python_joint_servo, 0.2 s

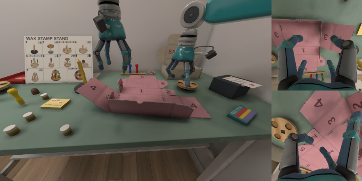R joints 76 45 -71 79 86 -85 -35, 536 -213 951, -1 1 -100, 12 99 1, 26, tips 0 -20 111, 95 0 109, 0 20 111, -96 0 109. L joints 95 28 -81 74 100 -85 12, 501 49 1023, -2 -1 -100, -61 79 1, 95, tips 0 54 123, 54 0 123, 0 -54 123, -54 0 123. Torso joints 486. Base. Head -3 30. Camera 167 -4 1104, 86 -5 -50, -5 -100 0
right.servo_j([1.321, 0.782, -1.245, 1.378, 1.509, -1.492, -0.604])
right.gripper.move(0.026)
right.move_thumb(0.000, -0.020, 0.111)
right.move_index(0.095, 0.000, 0.109)
right.move_middle(0.000, 0.020, 0.111)
right.move_ring(-0.096, 0.000, 0.109)
left.servo_j([1.651, 0.490, -1.409, 1.298, 1.738, -1.489, 0.213])
left.gripper.move(0.095)
left.move_thumb(0.000, 0.054, 0.123)
left.move_index(0.054, 0.000, 0.123)
left.move_middle(0.000, -0.054, 0.123)
left.move_ring(-0.054, 0.000, 0.123)
torso.move(0.486)
base.move(0.000, 0.000, 0.000)
head.move(-0.053, 0.524)

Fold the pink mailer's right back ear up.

right.servo_j([1.272, 0.746, -1.260, 1.290, 1.466, -1.434, -0.658])
right.move_index(0.097, 0.000, 0.108)
left.servo_j([1.640, 0.361, -1.418, 1.189, 1.704, -1.463, 0.218])
left.move_middle(0.000, -0.055, 0.123)
